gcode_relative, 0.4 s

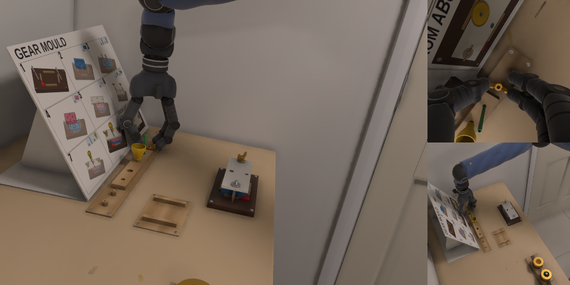R 1012 -370 850, -1 -1 -100, -57 -82 2, 26, tips 0 -25 176, 15 23 178, -15 24 179. Base. Camera 438 355 1243, 44 -81 -38, -84 -52 16

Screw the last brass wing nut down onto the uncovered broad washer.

G91 G1 X-0.3 Y0.4 Z18.2 A0.0 B0.0 C0.0 S8.7
M100 (thumb) 0.0 1.6 -0.5
M100 (index) 0.0 -2.1 -0.1
M100 (middle) 0.0 -2.3 -0.4
